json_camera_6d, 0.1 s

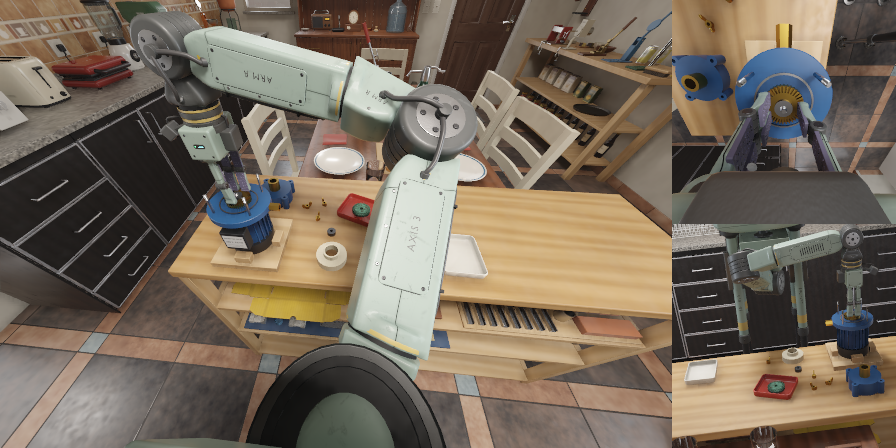R -220 -75 485, 0 69 73, -10 72 -68, 34. Base. Head 5 47. Camera 489, 0 -68 -73
{"arm": {"position": [-0.220, -0.075, 0.485], "rotation": [0.995, 0.069, -0.069, -0.097, 0.724, -0.683], "gripper": 0.034}, "base": [0.000, 0.000, 0.000], "head": [0.087, 0.817]}

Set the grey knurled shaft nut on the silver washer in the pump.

{"arm": {"position": [-0.219, -0.096, 0.462], "rotation": [0.996, 0.066, -0.066, -0.093, 0.724, -0.683], "gripper": 0.034}, "base": [0.000, 0.000, 0.000], "head": [0.088, 0.817]}
